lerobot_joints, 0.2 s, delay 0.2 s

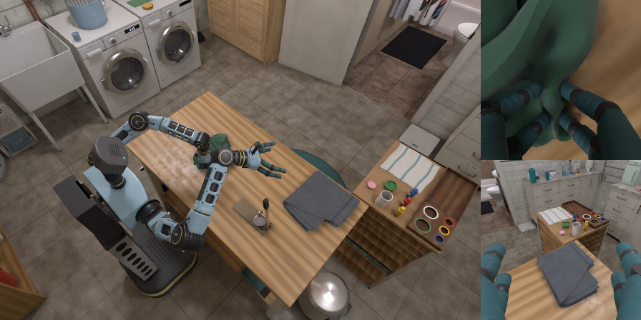R joints 0 128 33 92 -100 71 -38, 523 -468 430, 78 -49 -38, -53 -85 1, 112, tips 19 -66 131, 19 66 131, -19 66 131, -19 -66 131. L joints 123 -7 -122 71 -45 72 -78, 468 -74 28, 1 0 -100, -75 -66 0, 16, tips 19 5 132, 19 -27 131, -19 -17 133, -19 4 132. Torso joints 563. Base. Camera -21 -810 1334, 41 40 -82, 70 -71 1
{"right_j1.pos": -0.1, "right_j2.pos": 127.5, "right_j3.pos": 33.4, "right_j4.pos": 91.6, "right_j5.pos": -100.4, "right_j6.pos": 71.2, "right_j7.pos": -38.3, "right_grip.pos": 100, "right_thumb_x.pos": 18.6, "right_thumb_y.pos": -65.9, "right_thumb_z.pos": 131.1, "right_index_x.pos": 18.6, "right_index_y.pos": 65.8, "right_index_z.pos": 131.2, "right_middle_x.pos": -18.6, "right_middle_y.pos": 65.8, "right_middle_z.pos": 131.2, "right_ring_x.pos": -18.6, "right_ring_y.pos": -65.7, "right_ring_z.pos": 131.2, "left_j1.pos": 122.5, "left_j2.pos": -7.4, "left_j3.pos": -122.3, "left_j4.pos": 70.6, "left_j5.pos": -45.5, "left_j6.pos": 71.9, "left_j7.pos": -77.7, "left_grip.pos": 14, "left_thumb_x.pos": 18.7, "left_thumb_y.pos": 5.0, "left_thumb_z.pos": 132.4, "left_index_x.pos": 18.6, "left_index_y.pos": -27.1, "left_index_z.pos": 131.0, "left_middle_x.pos": -18.6, "left_middle_y.pos": -16.8, "left_middle_z.pos": 132.9, "left_ring_x.pos": -18.6, "left_ring_y.pos": 4.3, "left_ring_z.pos": 132.3, "t1.pos": 562.6, "forward.pos": 0.0, "left.pos": 0.0, "turn_left.pos": 0.0}

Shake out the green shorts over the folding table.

{"right_j1.pos": -0.2, "right_j2.pos": 127.6, "right_j3.pos": 33.4, "right_j4.pos": 91.4, "right_j5.pos": -100.4, "right_j6.pos": 71.1, "right_j7.pos": -38.4, "right_grip.pos": 100, "right_thumb_x.pos": 18.6, "right_thumb_y.pos": -65.8, "right_thumb_z.pos": 131.2, "right_index_x.pos": 18.6, "right_index_y.pos": 65.7, "right_index_z.pos": 131.2, "right_middle_x.pos": -18.6, "right_middle_y.pos": 65.7, "right_middle_z.pos": 131.2, "right_ring_x.pos": -18.6, "right_ring_y.pos": -65.7, "right_ring_z.pos": 131.2, "left_j1.pos": 122.1, "left_j2.pos": -7.5, "left_j3.pos": -122.4, "left_j4.pos": 70.3, "left_j5.pos": -45.4, "left_j6.pos": 71.9, "left_j7.pos": -77.9, "left_grip.pos": 0, "left_thumb_x.pos": 18.9, "left_thumb_y.pos": -22.0, "left_thumb_z.pos": 114.8, "left_index_x.pos": 18.6, "left_index_y.pos": 12.2, "left_index_z.pos": 113.2, "left_middle_x.pos": -18.6, "left_middle_y.pos": 24.9, "left_middle_z.pos": 105.9, "left_ring_x.pos": -18.6, "left_ring_y.pos": -30.2, "left_ring_z.pos": 104.4, "t1.pos": 562.4, "forward.pos": -0.1, "left.pos": -0.2, "turn_left.pos": 0.0}
